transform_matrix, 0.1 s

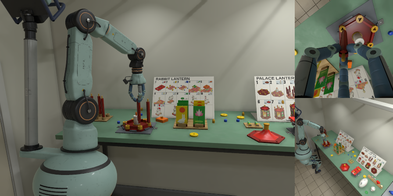R 305 -161 993, 0 1 -100, 85 52 0, 14, tips 0 -16 146, 13 7 146, -13 7 146. Base. Camera -892 -522 1274, 95 24 -21, 24 -97 -4
matrix: -0.520 0.854 -0.002 0.305 0.854 0.520 0.008 -0.161 0.008 0.003 -1.000 0.993; gripper: 0.014; thumb: 0.000 -0.016 0.146; index: 0.013 0.007 0.146; middle: -0.013 0.007 0.146
base: 0.000 0.000 0.000

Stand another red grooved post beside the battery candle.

matrix: -0.525 0.851 -0.009 0.304 0.851 0.525 0.005 -0.167 0.009 -0.005 -1.000 0.989; gripper: 0.000; thumb: 0.000 -0.008 0.143; index: 0.002 0.001 0.140; middle: -0.001 0.001 0.140
